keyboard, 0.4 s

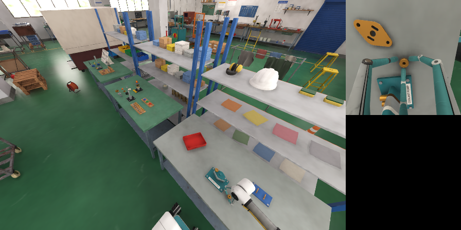R 449 1118 189, 0 100 0, -100 0 -9, 36, tips 0 -24 199, 21 12 199, -21 13 199. Base. Camera 1987, 0 71 71, 100 0 0

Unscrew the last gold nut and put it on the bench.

> a1 r27 w3 e1 z6 thumb 0 -3 1 index 1 1 0 middle -2 1 0
